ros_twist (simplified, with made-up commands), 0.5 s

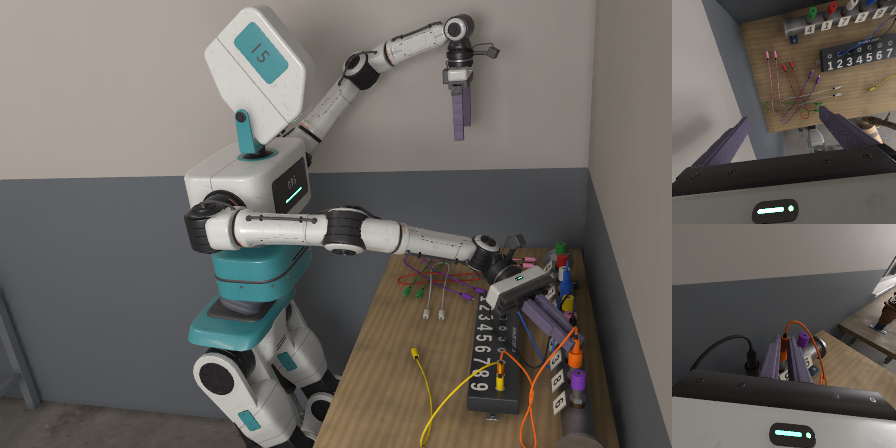R 786 -265 969, 69 -62 -36, -67 -74 -1, 13. L 515 324 1217, 0 0 -100, 0 -100 0, 128. Base. Camera 746 -1303 1659, -33 86 -39, 94 31 -11

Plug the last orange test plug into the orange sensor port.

right_twist: {linear: {x: 0.001, y: 0.000, z: 0.016}, angular: {x: 0.00, y: 0.00, z: 0.00}}
right_gripper: {position: 0.000}
left_twist: {linear: {x: 0.000, y: 0.000, z: 0.000}, angular: {x: 0.00, y: 0.00, z: 0.00}}
left_gripper: {position: 0.128}
cmd_vel: {linear: {x: 0.000, y: 0.000}, angular: {z: 0.000}}
